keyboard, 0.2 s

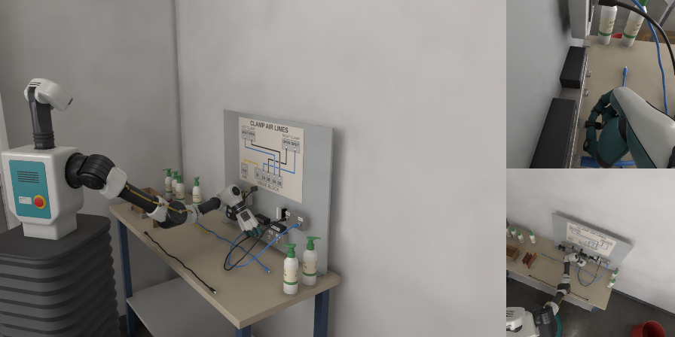R 25 748 1677, 36 86 35, 38 20 -90, 0, tips 14 36 106, 19 56 108, 7 45 62, -10 43 56, -22 42 51. Base. Camera 809, 0 26 97, 100 0 0

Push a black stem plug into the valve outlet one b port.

> a1 thumb -1 -11 5 index -2 13 7 middle 0 -1 4 ring 0 -1 3 little 0 -2 3
